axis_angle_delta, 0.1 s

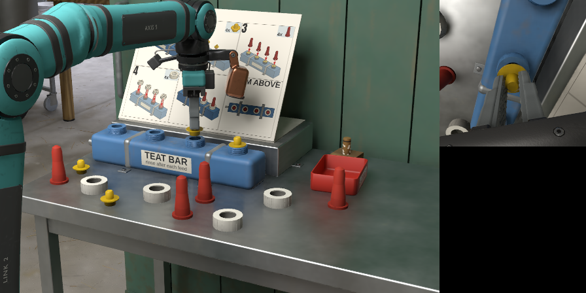R 707 35 123, 0 0 -100, 80 59 0, 16. Camera -518 -839 583, 79 52 -32, 55 -84 -1

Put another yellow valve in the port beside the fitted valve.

position: 0.0 0.1 -1.1; rotation: -0.01 -1.00 -0.05 0.1; gripper: 1.1
